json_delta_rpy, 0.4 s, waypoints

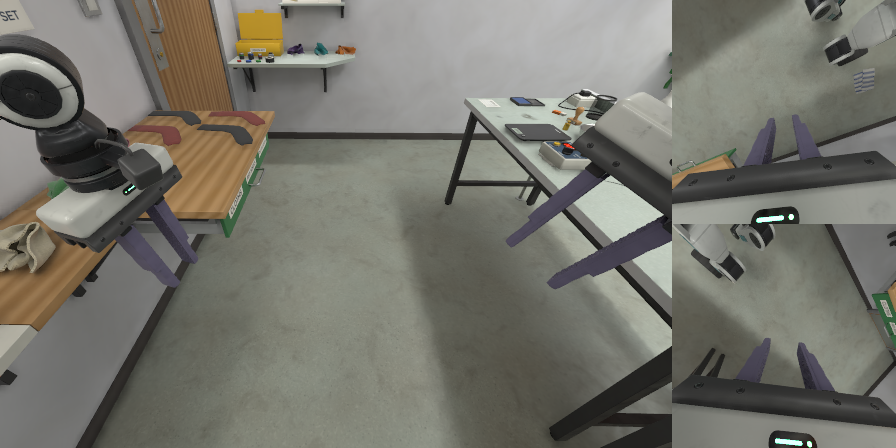R 390 -239 1001, 24 21 -95, 78 54 31, 50. L 441 231 926, 10 -7 -99, -94 32 -12, 32. Base. Head 0 40. Camera 155 0 1249, 76 0 -64, 0 -100 0

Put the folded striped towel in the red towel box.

{"right": {"position": {"x": 0.0, "y": 0.1, "z": 0.1}}, "left": {"position": {"x": -1.4, "y": 14.4, "z": -88.3}, "rotation": {"roll": 1.9, "pitch": -1.9, "yaw": 2.8}}, "base": {"forward": 0.1, "left": 0.0, "turn_left": 0.0}, "head": {"pan": -0.1, "tilt": 0.0}}
